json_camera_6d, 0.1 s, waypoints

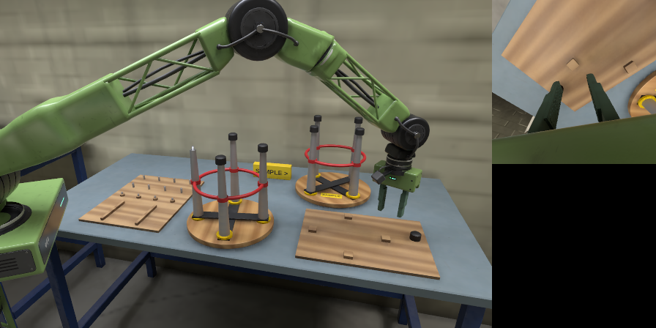R 409 136 962, 1 93 37, -73 -25 64, 44. Base. Camera 584, -2 -93 -37
{"arm": {"position": [0.409, 0.136, 0.962], "rotation": [-0.684, 0.279, -0.674, -0.729, -0.248, 0.638], "gripper": 0.044}, "base": [0.000, 0.000, 0.000]}

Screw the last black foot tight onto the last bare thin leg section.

{"arm": {"position": [0.473, 0.166, 0.973], "rotation": [-0.615, 0.303, -0.728, -0.789, -0.219, 0.575], "gripper": 0.044}, "base": [0.000, 0.000, 0.000]}
